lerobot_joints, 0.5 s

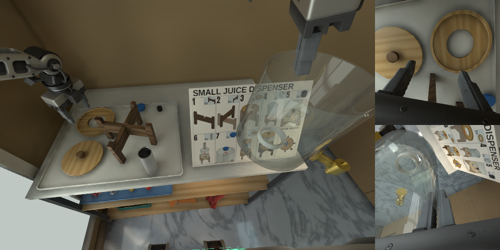R joints 136 41 -115 109 -60 105 -14, 361 -225 1182, -9 -30 -95, 96 -28 0, 5. L joints 98 47 -124 72 -84 65 93, 530 383 914, 6 13 -99, 94 -35 1, 70. Torso joints 465. Base. Head -3 52. Camera 116 -4 1332, 62 -3 -78, -5 -100 0
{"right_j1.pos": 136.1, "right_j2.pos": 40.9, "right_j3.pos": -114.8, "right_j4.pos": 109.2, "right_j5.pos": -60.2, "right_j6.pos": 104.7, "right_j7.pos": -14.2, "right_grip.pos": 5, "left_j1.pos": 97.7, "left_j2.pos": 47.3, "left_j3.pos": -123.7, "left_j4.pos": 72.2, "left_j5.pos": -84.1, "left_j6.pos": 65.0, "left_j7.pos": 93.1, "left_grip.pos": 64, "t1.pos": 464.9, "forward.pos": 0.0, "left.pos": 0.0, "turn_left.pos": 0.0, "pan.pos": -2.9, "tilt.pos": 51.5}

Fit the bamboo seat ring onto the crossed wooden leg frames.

{"right_j1.pos": 136.0, "right_j2.pos": 40.6, "right_j3.pos": -114.6, "right_j4.pos": 108.2, "right_j5.pos": -59.1, "right_j6.pos": 105.5, "right_j7.pos": -14.8, "right_grip.pos": 0, "left_j1.pos": 83.1, "left_j2.pos": 42.2, "left_j3.pos": -123.1, "left_j4.pos": 55.9, "left_j5.pos": -85.5, "left_j6.pos": 53.7, "left_j7.pos": 82.5, "left_grip.pos": 64, "t1.pos": 465.3, "forward.pos": 0.0, "left.pos": 0.0, "turn_left.pos": 0.0, "pan.pos": -2.9, "tilt.pos": 51.3}
